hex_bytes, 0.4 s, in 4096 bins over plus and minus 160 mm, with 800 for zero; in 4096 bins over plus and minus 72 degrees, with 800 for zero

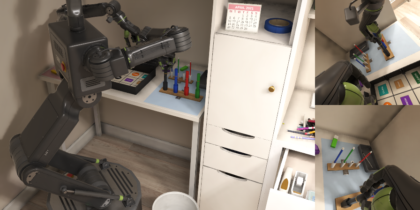R 40 866 1671, -1 100 0, 93 1 37, 8, tips 15 34 124, 24 58 125, 6 57 125, -10 40 65, -21 39 59. L -134 813 1811, 0 100 -1, -97 1 26, 7, tips 15 -31 125, 15 -63 125, 6 -43 75, -10 -40 66, -22 -39 60. Base. Camera 1006, 0 55 84, 100 0 0

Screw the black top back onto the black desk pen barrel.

8118037FE7F2807DAAFFF8098797D07ED7BB7EB7FE7C67EA8017FF7D180780C7C97F7808803800800800EB8800800800800800800800800800800800800800800800800800800
